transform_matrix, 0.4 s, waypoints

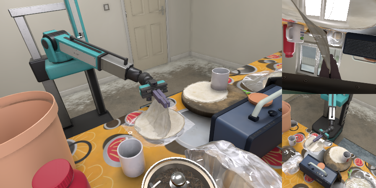R 855 296 862, 98 -18 -1, 18 98 0, 2. Camera 1330 -21 1246, -79 35 -50, 47 87 -12
matrix: -0.012 0.180 0.984 0.855 0.004 0.984 -0.180 0.296 -1.000 0.002 -0.012 0.862; gripper: 0.002

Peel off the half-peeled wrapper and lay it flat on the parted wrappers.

matrix: -0.029 0.167 0.985 0.857 0.004 0.986 -0.167 0.307 -1.000 -0.001 -0.030 0.843; gripper: 0.001
